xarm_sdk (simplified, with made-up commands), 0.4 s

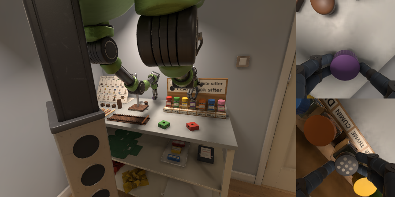R 735 152 128, 0 0 -100, -100 5 0, 33, tips 0 -25 145, 12 25 147, -12 25 147. L 681 567 58, 0 0 -100, 49 87 0, 40, tips 0 29 145, 12 -29 147, -12 -28 147. Base. Camera -159 -452 478, 57 76 -31, 79 -61 -6
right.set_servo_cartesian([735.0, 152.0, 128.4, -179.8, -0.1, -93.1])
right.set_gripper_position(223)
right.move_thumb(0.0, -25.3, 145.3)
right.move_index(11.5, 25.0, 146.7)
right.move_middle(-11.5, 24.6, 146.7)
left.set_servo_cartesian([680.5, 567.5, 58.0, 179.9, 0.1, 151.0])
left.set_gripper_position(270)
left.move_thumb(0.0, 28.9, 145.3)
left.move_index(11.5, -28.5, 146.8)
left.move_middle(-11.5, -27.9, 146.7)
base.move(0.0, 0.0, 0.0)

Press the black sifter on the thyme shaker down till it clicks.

right.set_servo_cartesian([737.2, 151.2, 117.4, -179.9, -0.1, -93.1])
right.set_gripper_position(246)
right.move_thumb(0.0, -27.7, 145.4)
right.move_index(11.5, 27.2, 146.7)
right.move_middle(-11.5, 26.8, 146.8)
left.set_servo_cartesian([651.1, 505.5, 95.7, 179.2, 1.3, 152.1])
left.set_gripper_position(170)
left.move_thumb(0.0, 22.9, 144.0)
left.move_index(11.5, -23.6, 146.0)
left.move_middle(-11.5, -22.9, 145.7)
